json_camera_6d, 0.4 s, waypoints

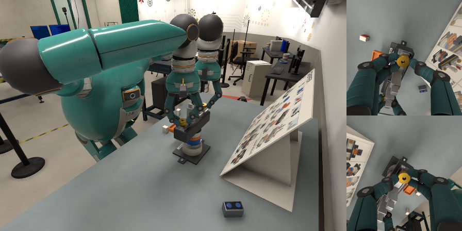R 28 12 509, 2 87 49, -100 2 0, 16, tips 0 -19 144, 12 14 145, -12 14 145. L 107 -41 598, 2 87 50, 95 14 -28, 18, tips 0 18 145, 12 -19 147, -12 -16 146. Base. Camera 433, -2 -87 -50
{"right": {"position": [0.028, 0.012, 0.509], "rotation": [0.006, 0.493, -0.870, -1.000, 0.018, 0.003], "gripper": 0.016, "thumb": [0.000, -0.019, 0.144], "index": [0.012, 0.014, 0.145], "middle": [-0.012, 0.014, 0.145]}, "left": {"position": [0.107, -0.041, 0.598], "rotation": [0.309, -0.476, 0.823, 0.951, 0.137, -0.277], "gripper": 0.018, "thumb": [0.000, 0.018, 0.145], "index": [0.012, -0.019, 0.147], "middle": [-0.012, -0.016, 0.146]}, "base": [0.000, 0.000, 0.000]}

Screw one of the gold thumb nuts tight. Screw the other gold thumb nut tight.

{"right": {"position": [0.026, 0.013, 0.508], "rotation": [-0.757, 0.333, -0.563, -0.654, -0.367, 0.662], "gripper": 0.001, "thumb": [0.000, -0.005, 0.139], "index": [0.012, 0.005, 0.142], "middle": [-0.012, 0.006, 0.142]}, "left": {"position": [0.106, -0.040, 0.597], "rotation": [0.925, -0.207, 0.318, 0.378, 0.452, -0.808], "gripper": 0.001, "thumb": [0.000, 0.007, 0.142], "index": [0.012, -0.010, 0.143], "middle": [-0.012, -0.009, 0.144]}, "base": [0.000, 0.000, 0.000]}
